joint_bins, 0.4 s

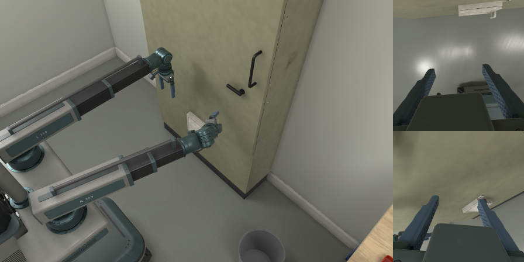R joints 15 76 95 47 -54 13, 775 -223 845, 72 41 -55, -33 -50 -80, 67. L joints 0 153 189 0 -90 0, 793 170 738, 0 0 -100, 0 -100 0, 80. Torso joints 488. Camera 81 -868 1981, 41 46 -79, 74 -68 -2

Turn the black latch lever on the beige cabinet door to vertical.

116 120 120 159 174 145 212 128 128 128 128 128 128 255 128
